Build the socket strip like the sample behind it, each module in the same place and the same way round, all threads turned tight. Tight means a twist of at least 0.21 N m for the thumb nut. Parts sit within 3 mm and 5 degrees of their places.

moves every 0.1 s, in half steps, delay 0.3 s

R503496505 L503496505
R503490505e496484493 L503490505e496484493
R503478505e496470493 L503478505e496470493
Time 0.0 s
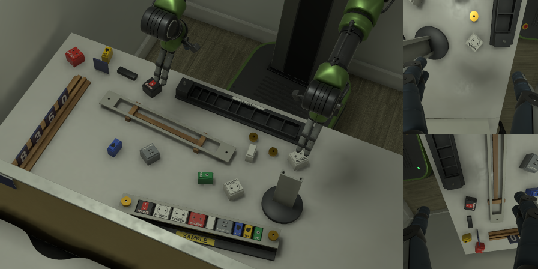C557 R488833528500600500449500414126t500425646i512574647m488574647e518747585 L585833471500600500551500586126t500575645i512426647m488426647e614747528

R502462506e496454493 L503460505e496454493
R502450506e496442493 L502450506e496442493
R502452506e496444493 L502452506e496444493
R503466505e496458493 L502466506e496458493
hold
R502492503 L502492503
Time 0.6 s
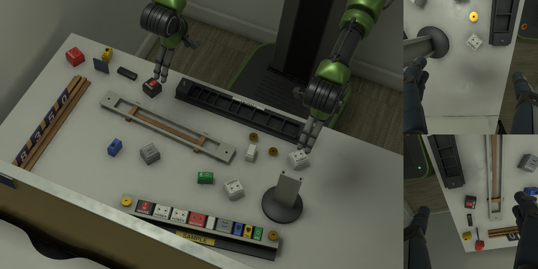C557 R488828527500600500449500414126t500425646i512574647m488574647e518741585 L585828471500600500551500586126t500575645i512426647m488426647e614741528

hold
hold
hold
hold
R491508523500506500500t500503500i500497500m500497500 L503514519498500501500t500497500i500504500m500504500
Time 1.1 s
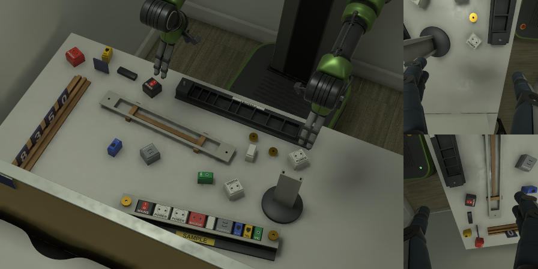C557 R488825527500600500449500414126t500425646i512574647m488574647e518739584 L585825471500600500551499586126t500575645i512426647m488426647e614739528

R474520541498512501500t500511500i500489500m500489500 L501534535497500502500t500488500i500512500m500512500
R453540571498522501500t500512500i500488500m500488500 L501566564495502503500t500488500i500512500m500512500
R437554598498530501500t500511499i500489499m500489499 L503588589493502504500t500489500i500511500m500511500
R429566625498538501500t500510499i500490499m500490499 L509602613493504504500t500489500i500511500m500511500
R429570640498542501500t500511500i500489500m500489500 L518604629491504504500t500489500i500511500m500511500
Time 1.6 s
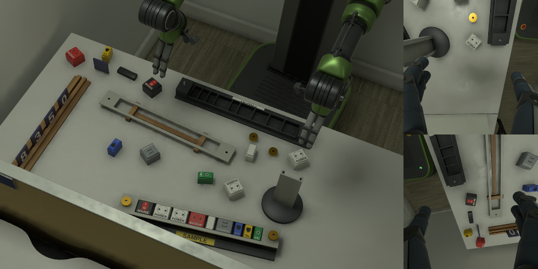C557 R486827530500600500446500416117t500432646i512566647m488566647e516742588 L585829473500600500551500586117t500568646i512434647m488434647e615744532

R435572650498544501500t500512500i500488500m500488500 L528596642492504505500t500489500i500511500m500511500
R446570655498544501500t500513500i500487500m500487500 L538584650490504507500t500489500i500511500m500511500
R459568660499546503500t500512500i500488500m500488500 L548568655490502507500t500489500i500511500m500511500
R471564664499546503500t500503500i500497500m500497500 L553554659492502505500t500489500i500510500m500510500
R487560666499548503500t500514498i500489499m500489499 L558538655493502507500t500492499
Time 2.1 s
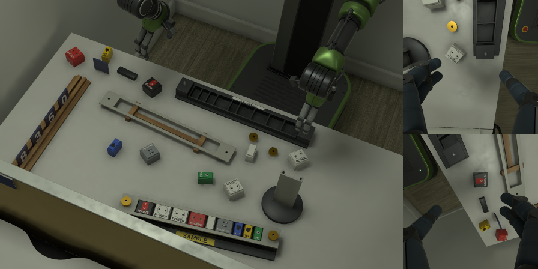C557 R472840554500600499427499432083t500449646i512549647m488549647e513755607 L587848496497600495553506585084t500551646i512450647m488450647e625765557

R499556670499550503500t500503500i500498500m500498500 L560524647494504506500t500498500i500502500m500502500
R513552670499550503500t500515498i500488499m500488499 L554510620494502506500t500493499i500506499m500506499
R528546671498552501500t500498501i500500501m500500501 L543502591t500499500i500501500m500501500
R543540668500552500500 L526498555t500501500
R558534665500554500500 Lt500503500
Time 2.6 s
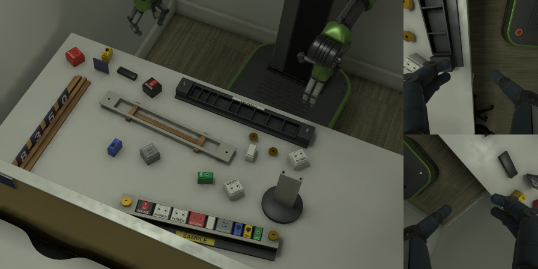C557 R467853587498600499409498459058t500463645i512538646m488538646e520767629 L598857525493599489554513583062t500540646i512461647m488461647e642775586

R575526659501556502500i500502500m500502500 L507500510500502500500
R592520652501558502500
R609508641501560502500
R621500631500562500500
R629488614500562500500
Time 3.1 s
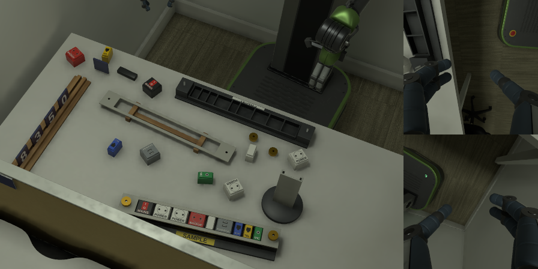C557 R476860619497600499400497494059t500461646i512537647m488537647e540775646 L602857534491599488554515583060t500539645i512462647m488462647e647776593

R630480594500558500500
R614478569500550500500
R589478545502538499500
R555486526502524499500
R528492513
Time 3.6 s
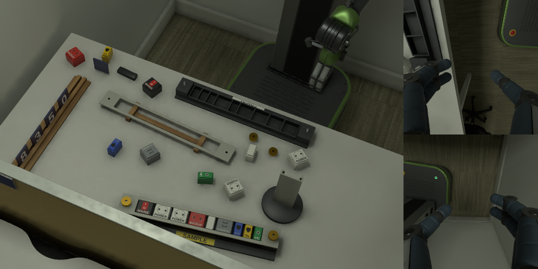C557 R500860643497600499406497534059t500461646i512538647m488538647e569774650 L602857534491599488554515583060t500540645i512462647m488462647e647776593

hold
hold
hold
hold
hold
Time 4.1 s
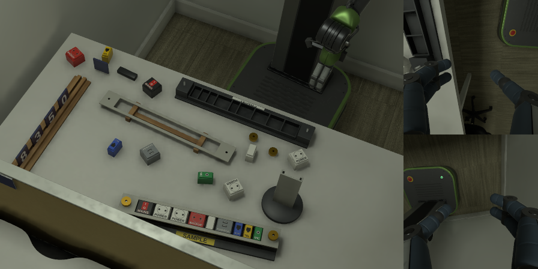C557 R509857647497600500412497547059t500461646i512538647m488538647e576773648 L602857534491599488554515583060t500540645i512462647m488462647e647776593

hold
hold
R502498503
hold
hold
R501500502
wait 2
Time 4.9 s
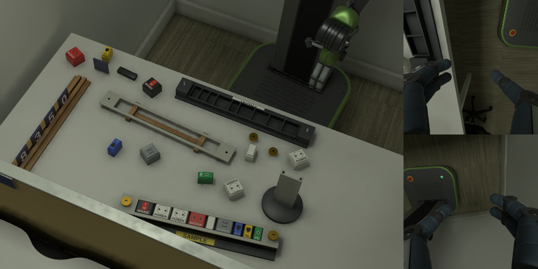C557 R509857647497600500412497547059t500461646i512538647m488538647e576773648 L602857534491599488554515583060t500540645i512462647m488462647e647776593

hold
B502499501
B508495503
L501500502 B517490506
B526484510
B535479514
B543475517
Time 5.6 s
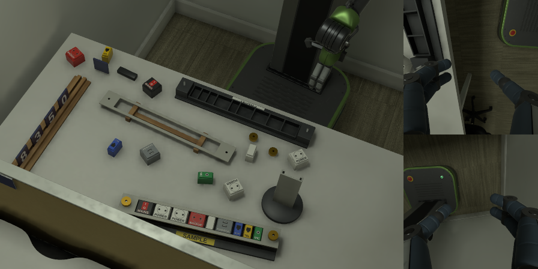C557 R506857645497600500411497546059t500461646i512538647m488538647e573773646 L601857533491599487554516583060t500540645i512462647m488462647e644776591

B549471518
B554468520
B557467522
B560466524
B561465524
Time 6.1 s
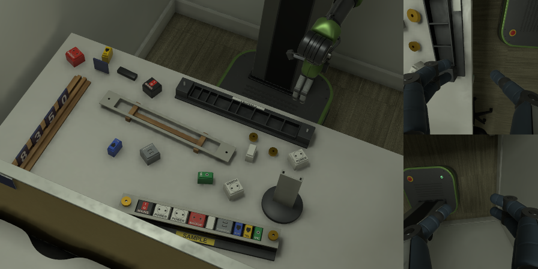C557 R482857625497600500409497541059t500461646i512538647m488538647e549773630 L583857519492599487549515586060t500540645i512462647m488462647e624776580

B560465523
B558466522
B555468521
B550471519
B543474517
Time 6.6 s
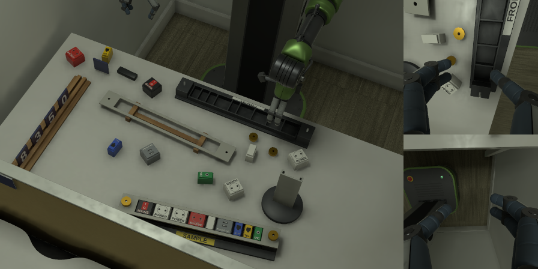C557 R453858595497600500406497533059t500461646i512538647m488538647e519773607 L562857498493599487541515590060t500540645i512462647m488462647e598776563

B536478514
B529483511
B520489508
B511494505
hold
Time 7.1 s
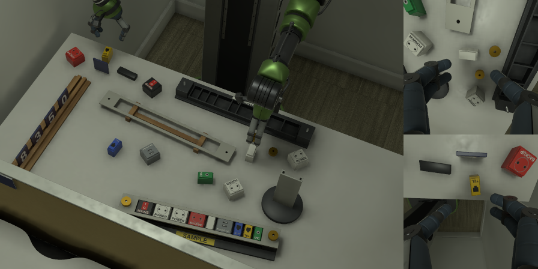C557 R433858574497600500404497527059t500461646i512538647m488538647e500773589 L548857483494599486536515592060t500540645i512462647m488462647e580776550

hold
L503498503
hold
hold
hold
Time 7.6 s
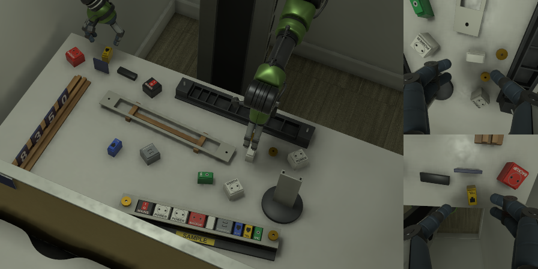C557 R432857571497600499404497526059t500461646i512538647m488538647e497773586 L548857482494599486535515592060t500540645i512462647m488462647e579776549

R500516500501500497500 L497518499504500499500
R500532500 L499536498509498497500
R500546500500500496500 L499548498519498493500
R498546501500500496500 L499546496526498490500
R498534501 L497530497522500490500
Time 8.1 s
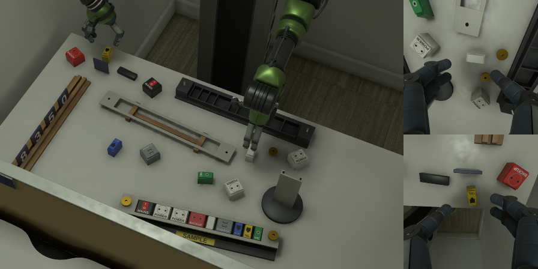C557 R432859571498600500404498526059t500461646i512538647m488538647e496773586 L547859481495599488535513593060t500540645i512462647m488462647e578776546

L497516497514500493500
hold
L501500502
hold
hold
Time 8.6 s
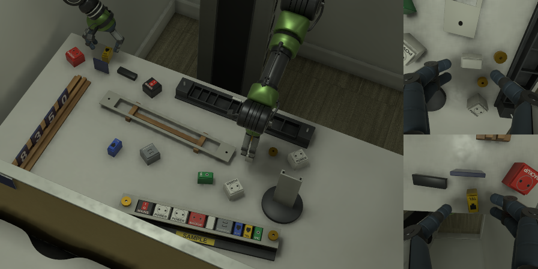C557 R431866570500600500404500526059t500461646i512538647m488538647e492774586 L547866480500600500535500594060t500540645i512462647m488462647e573774536

hold
hold
L503522503495500504500t500497500i500502500m500502500
L504544505489498506500t500487498i500510498m500510498
L505562507495498504500t500496500i500503500m500503500
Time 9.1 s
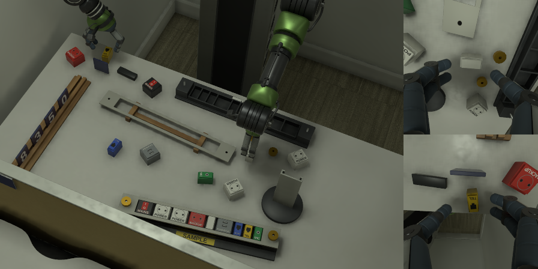C557 R431866571500600500404500526059t500461646i512538647m488538647e492774586 L547866480500600500535500594060t500540645i512462647m488462647e573774536

L503564503502498499500t500486497i500512498m500512498
L502548499507500497500t500504501i500498501m500498501
hold
Lt500508502i500494501m500494501
Li500497500m500497500
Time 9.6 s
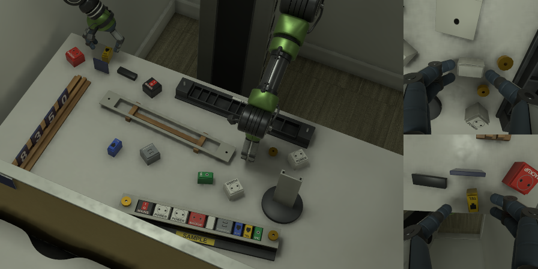C557 R431865571500600500404500526059t500461646i512538647m488538647e492774586 L547875481499600499534501594040t500528644i512471646m488471646e571773531

Lt500501500i500499500m500499500
L501498504
hold
hold
Lt500495500i500505500m500505500
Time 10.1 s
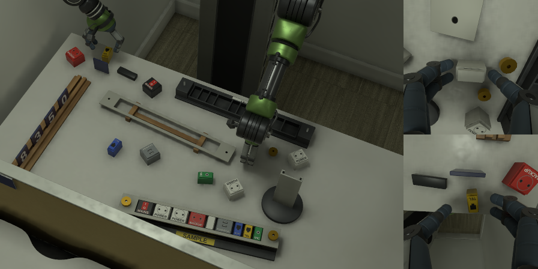C557 R431866571500600500404500526059t500461646i512538647m488538647e492774586 L547877481500600500534500594053t500536645i512466647m488466647e570773530

hold
Lt500495500i500505500m500505500
Lt500495500i500505500m500505500
Lt500495500i500505500m500505500
Lt500499500i500501500m500501500
Lt500494498i500505498m500505498
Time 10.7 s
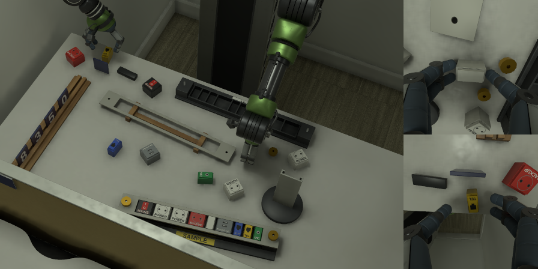C557 R431866571500600500404500526059t500461646i512538647m488538647e492774586 L547877481500600501534500594044t500531645i512470647m488470647e570773530

Lt500488496i500509497m500509497
Lt500484495i500512497m500512497
hold
L501488502493500503500i500512497m500512497
L501468502483500506500
L500440513478500510500
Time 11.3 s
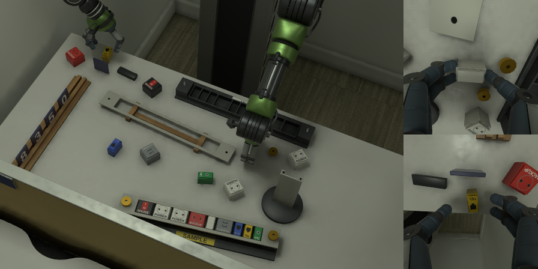C557 R431866571500600500404500526059t500461646i512538647m488538647e492774586 L547877481500600501534500594040t500528645i512472646m488472646e570773530

L496412525478500510500
L489410557484502508500
L476432596492506507500
L466460632500508504500
L459482654505510502500
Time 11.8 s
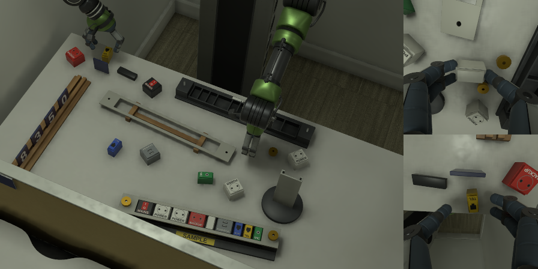C557 R431866571500600500404500526059t500461646i512538647m488538647e492774586 L547866483495599489534512593040t500528645i512472646m488472646e577775546

L459494658509510501500
L459502654509508501500
L466508628514508497500
L476514590517504489500
L485514552519504487500
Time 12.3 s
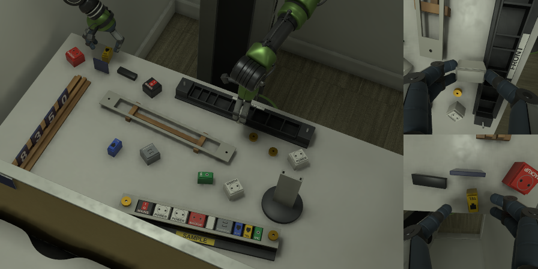C557 R431866571500600500404500526059t500461646i512538647m488538647e492774586 L539861511493599491539511591040t500528645i512472646m488472646e589774561

L492512524515502488500
hold
R500500500
hold
hold
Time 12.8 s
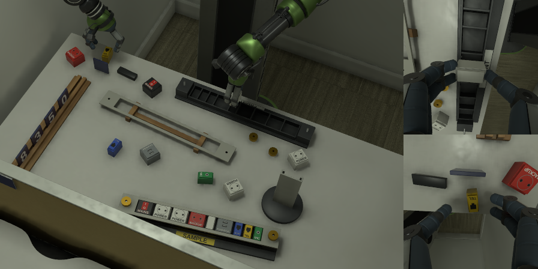C557 R431866571500600500404500526059t500461646i512538647m488538647e492774586 L536863522500600500542500591040t500528645i512472646m488472646e589775558

hold
R501520515t500508500i500491500m500491500 L500514500
R501542525500498500500t500512500i500488500m500488500 L500530500
R502562527t500512500i500488500m500488500 L500538500499498503500
R503566518t500505499i500496499m500496499 L501538502
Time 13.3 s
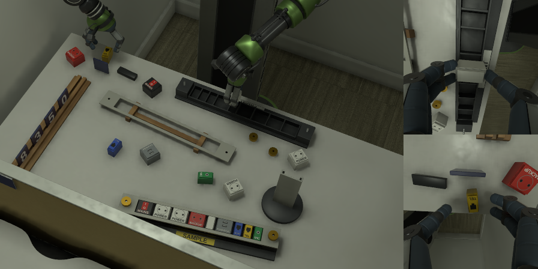C557 R431866571500600500404500526057t500462646i512537647m488537647e492774586 L536864523500600501542499591040t500528645i512472646m488472646e589775558

R502550510t500515496i500488497m500488497 L501534502
R501528504t500505499i500496499m500496499 L501532502500500500500
Rt500512497i500490498m500490498 L501532502
Rt500495502i500503501m500503501 L501530502
L501522502
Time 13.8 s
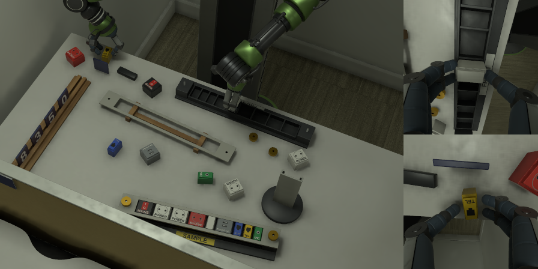C557 R431877574500600500403500526024t500480644i512521645m488521645e487775584 L536871522499600500541500591040t500528645i512472646m488472646e587775556

Rt500492503i500505502m500505502
Rt500497501i500502501m500502501
hold
hold
Rt500506500i500495500m500495500 Lt500493499i500506499m500506499
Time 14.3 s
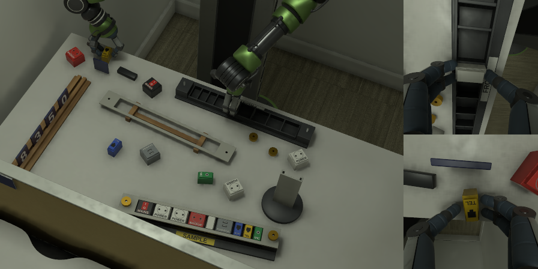C557 R431877574500600500403500526032t500475646i512524647m488524647e487775584 L536875523499600500541500591040t500528645i512472646m488472646e585775555

Lt500499500i500501500m500501500
Rt500506500i500495500m500495500 Lt500501500i500498500m500498500
Rt500506500i500495500m500495500 Lt500502500i500497500m500497500
Rt500506500i500495500m500495500 Lt500503500i500496500m500496500
Rt500502499i500499499m500499499 Lt500508500i500493500m500493500
Rt500507497i500495498m500495498
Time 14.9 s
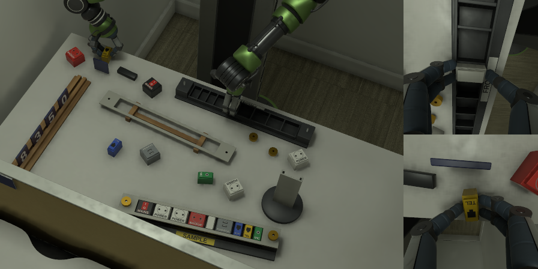C557 R432877574500600500403500526020t500481646i512519647m488519647e487775584 L536875523499600500541500591044t500530645i512469647m488469647e585775555

Rt500512494i500491496m500491496 Li500495500m500495500
Rt500516493i500488496m500488496
Ri500488496m500488496
Rt500514495
L500498500
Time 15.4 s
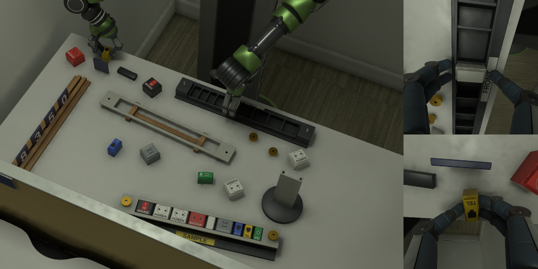C557 R432877574500600500403500526017t500484645i512518646m488518646e487775584 L536875523499600501541500591058t500538645i512463647m488463647e585775555

L499486498
L499466496500496500500
L493450475500478500500
L480444441500446500500
R501486502498500501500 L465452400500412500500
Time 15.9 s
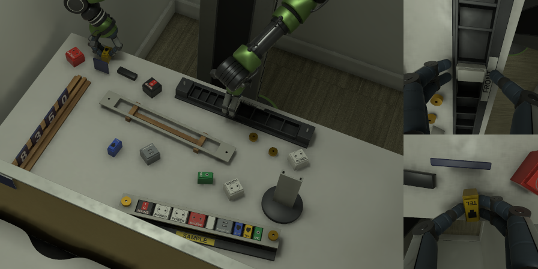C557 R432877574500600500403500526017t500484645i512518646m488518646e487775584 L535873522499600500541500591059t500538645i512462647m488462646e585775555

R500464500500500504500 L454468370500386500500
R496434495499500509500 L449484351500370500500
R491404486500500511500 L446494343502362499500
R482390464498500511500 L445498341500360500500
R473392433495500510500 L445498341500358500500
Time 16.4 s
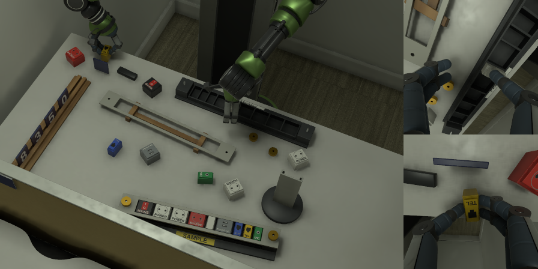C557 R431873574498600500403498526017t500484645i512518646m488518646e490774585 L529865504499600500487500599059t500538645i512462647m488462646e579776550

R469416399495496508500 L447498345500362500500
R463448366493490505500 L447498351500366500500
R481474351494468507500 L454498370498382501500
R516490347493436509500 L461498395498406501500
R560498364492404514500 L473498429498436501500
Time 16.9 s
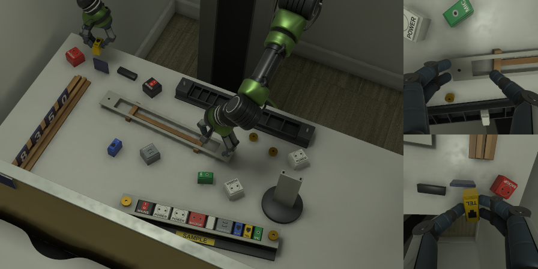C557 R426855560491600498403492524017t500484645i512518646m488518646e493773589 L518865473500600501412500548059t500538645i512462647m488462646e570774534

R600500395493380515500 L486498463498464501500
R627500429493366515500
R644498457497360514500
R652498478498358511500
R654500490500358511500 L501498502498500501500
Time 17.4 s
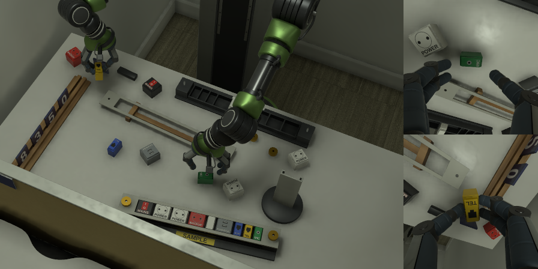C557 R436854535487598488407484466017t500484645i512518646m488518646e486774595 L513865459500600501400500505059t500538645i512462647m488462646e567772527

R655500498501358508500
R657500503501358508500
R658500505500358506500 L500500500
R659500509500358506500
R661500508498360507500
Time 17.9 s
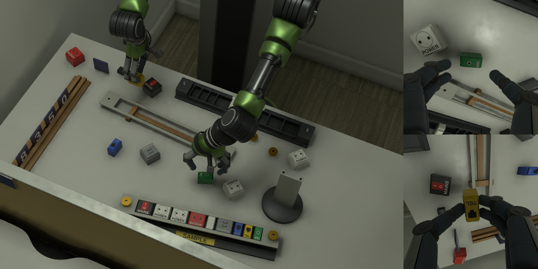C557 R466853532496598479475479405017t500484645i512518646m488518646e478772608 L513865459500600500400500504059t500538645i512462647m488462646e567772527

R660500506499360509500
R654512507504366511500
R643530505512376515500
R612548503520404518500
R575556502525438521500
